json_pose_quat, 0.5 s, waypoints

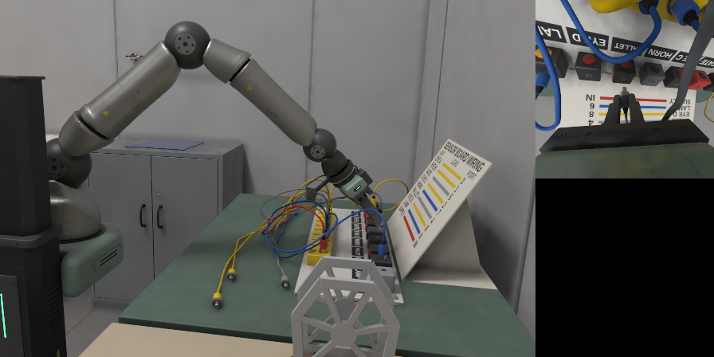R 208 -697 103, 20 -62 -76, 95 31 0, 14. Base. Camera -896 -620 413, 97 16 -21, 17 -98 3
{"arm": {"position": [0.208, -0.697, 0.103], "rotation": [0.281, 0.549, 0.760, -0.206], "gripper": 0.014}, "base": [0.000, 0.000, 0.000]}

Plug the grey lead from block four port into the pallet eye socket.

{"arm": {"position": [0.208, -0.698, 0.097], "rotation": [0.280, 0.548, 0.761, -0.206], "gripper": 0.000}}
